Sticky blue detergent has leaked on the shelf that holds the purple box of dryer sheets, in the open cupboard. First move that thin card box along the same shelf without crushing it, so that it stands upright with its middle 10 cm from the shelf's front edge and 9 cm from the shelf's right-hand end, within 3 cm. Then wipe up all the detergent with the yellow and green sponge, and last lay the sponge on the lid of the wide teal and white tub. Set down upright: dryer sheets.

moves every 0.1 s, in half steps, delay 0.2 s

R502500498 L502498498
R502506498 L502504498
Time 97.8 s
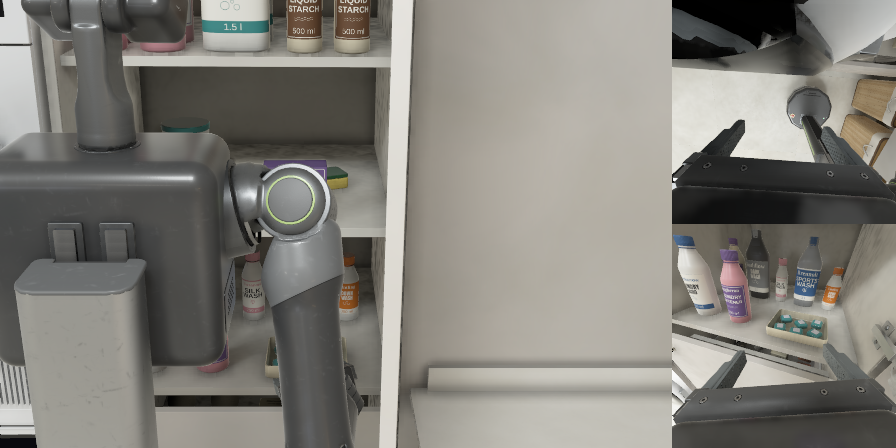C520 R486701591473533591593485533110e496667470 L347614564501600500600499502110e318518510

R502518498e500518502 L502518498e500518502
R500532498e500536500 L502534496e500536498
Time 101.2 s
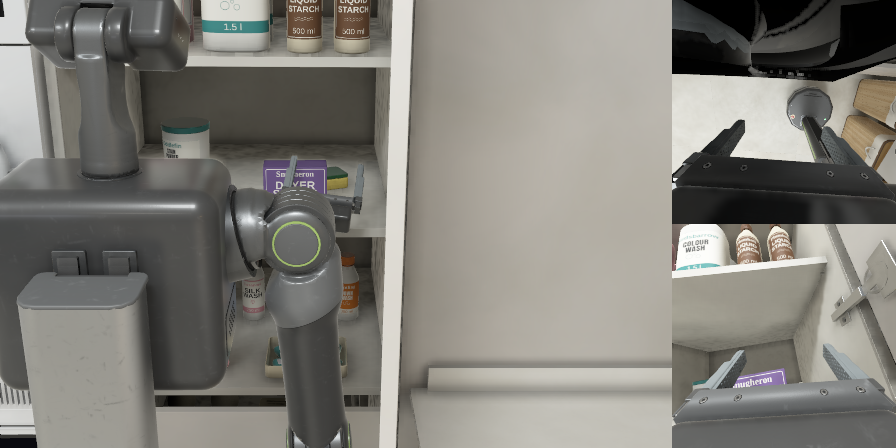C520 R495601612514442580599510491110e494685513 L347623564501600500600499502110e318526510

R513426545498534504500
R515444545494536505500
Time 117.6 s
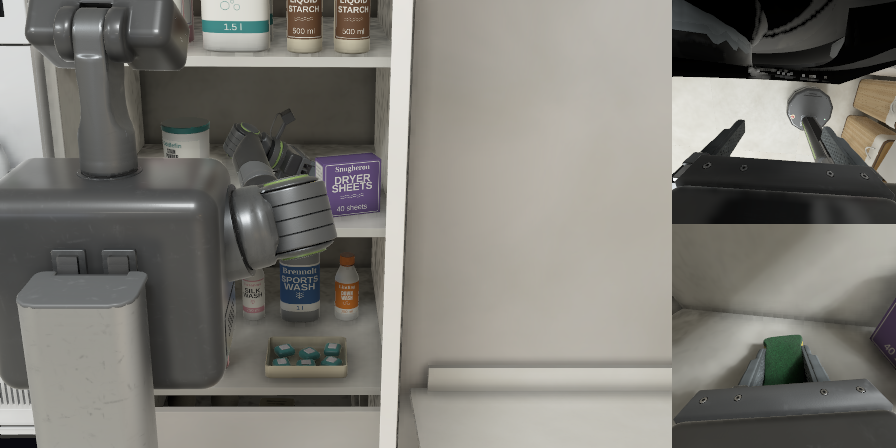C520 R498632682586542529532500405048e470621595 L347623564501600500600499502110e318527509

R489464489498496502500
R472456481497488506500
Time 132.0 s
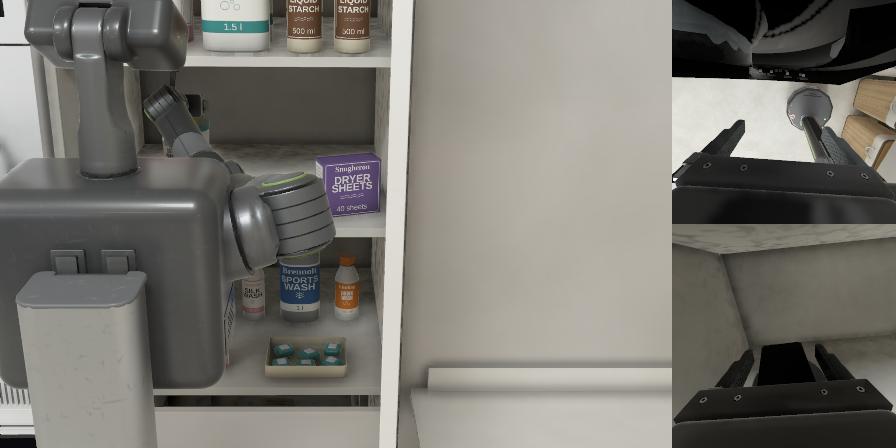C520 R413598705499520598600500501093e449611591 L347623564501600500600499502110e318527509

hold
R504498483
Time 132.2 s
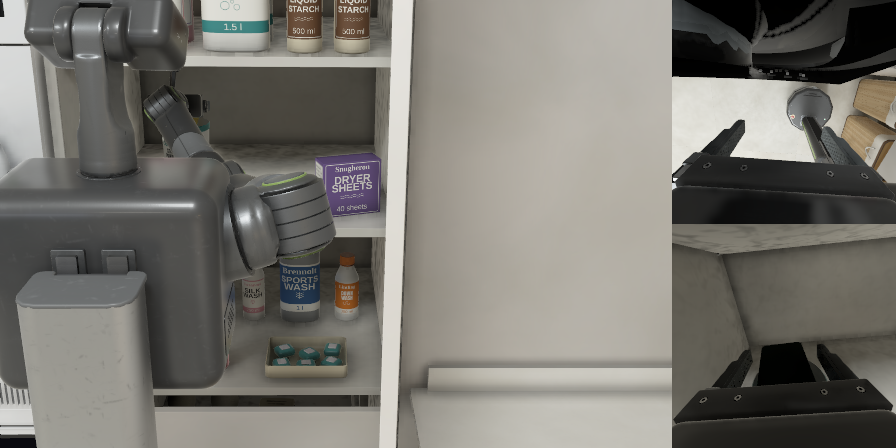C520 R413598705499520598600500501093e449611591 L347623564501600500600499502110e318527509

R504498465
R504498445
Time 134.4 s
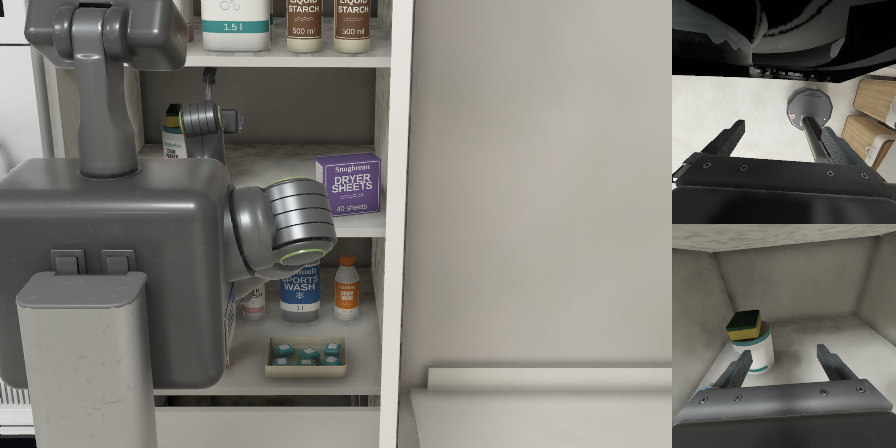C520 R437600668498526597600500502093e452646576 L347623564501600500600499502110e318527509

hold
hold
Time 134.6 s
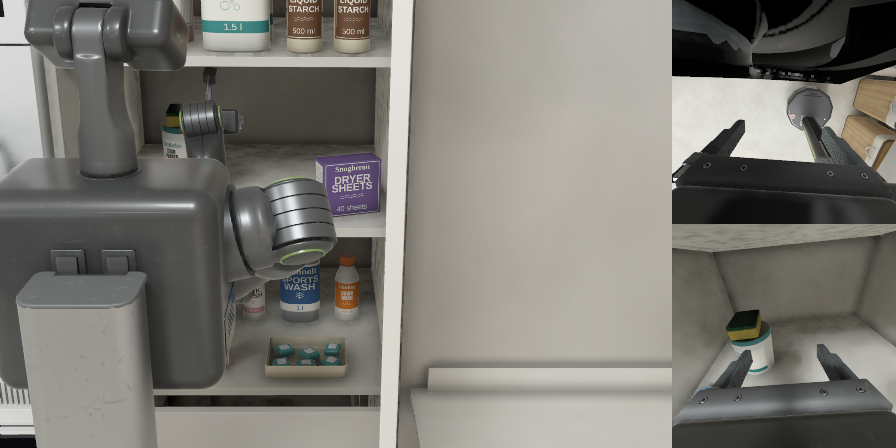C520 R437600668498526597600500502093e452646576 L347623564501600500600499502110e318527509

hold
hold
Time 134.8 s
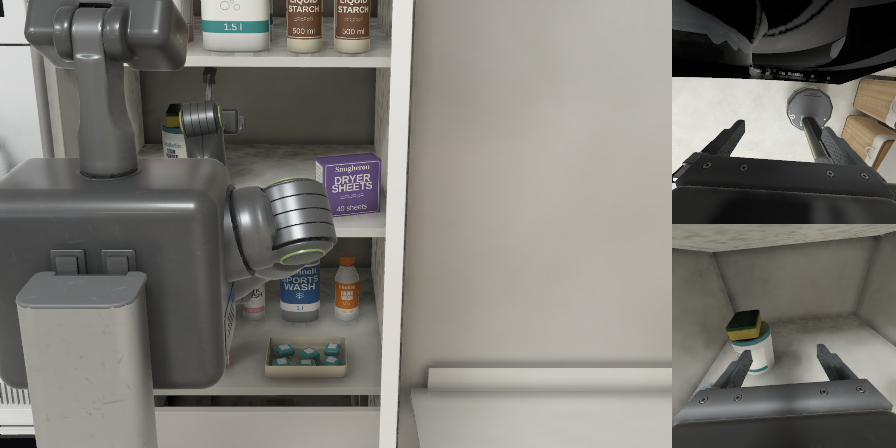C520 R437600668498526597600500502093e452646576 L347623564501600500600499502110e318527509

hold
hold
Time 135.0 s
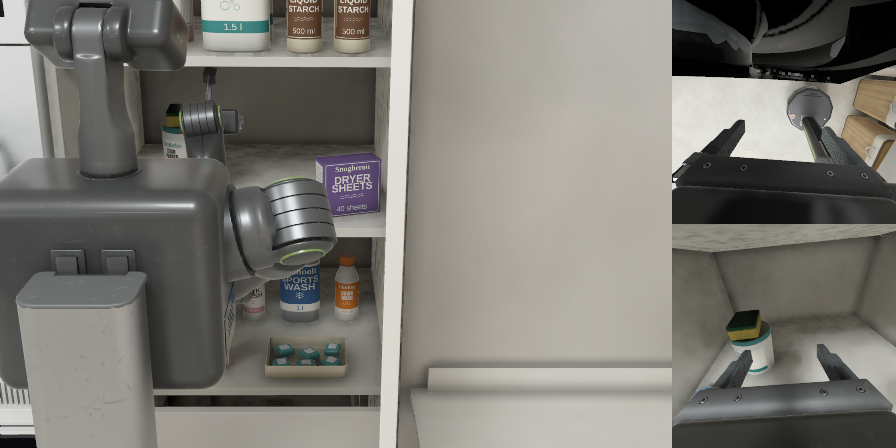C520 R437600668498526597600500502093e452646576 L347623564501600500600499502110e318527509

hold
hold
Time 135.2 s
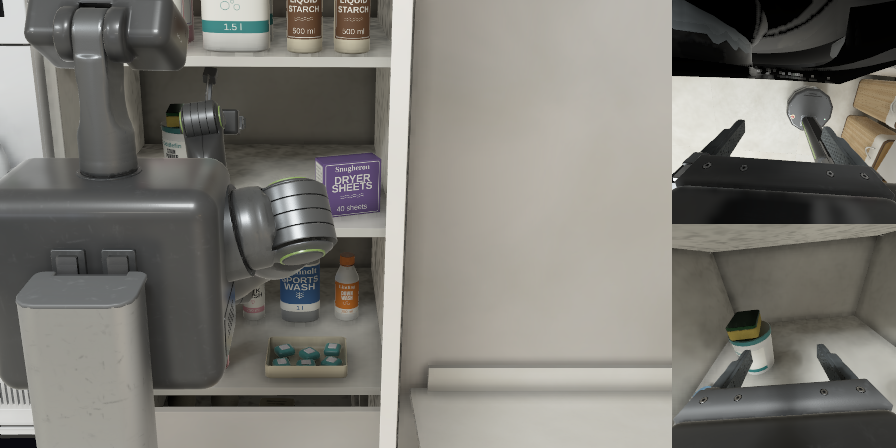C520 R437600668498526597600500502093e452646576 L347623564501600500600499502110e318527509

hold
hold
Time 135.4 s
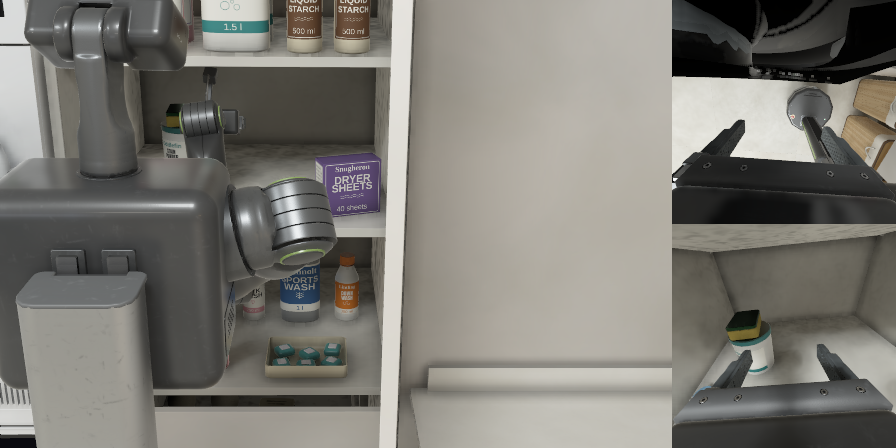C520 R437600668498526597600500502093e452646576 L347623564501600500600499502110e318527509

hold
hold
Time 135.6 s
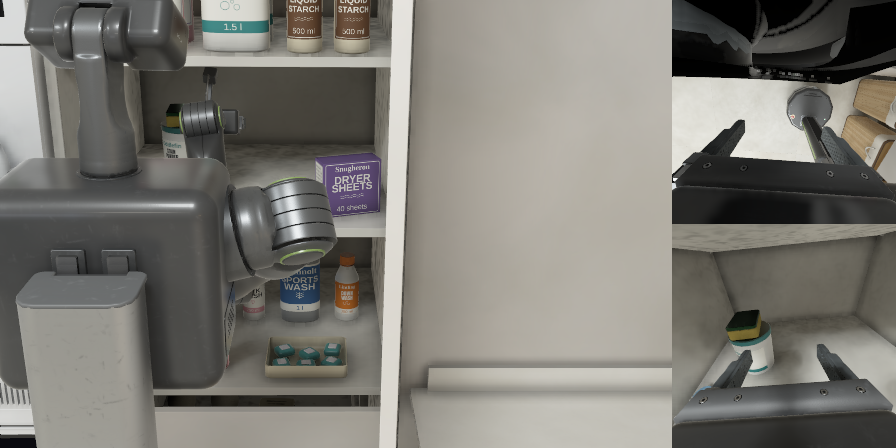C520 R437600668498526597600500502093e452646576 L347623564501600500600499502110e318527509

hold
hold
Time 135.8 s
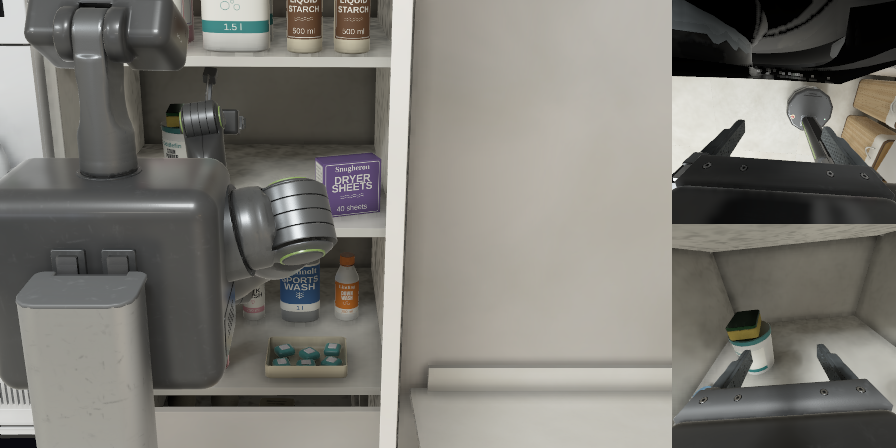C520 R437600668498526597600500502093e452646576 L347623564501600500600499502110e318527509

done
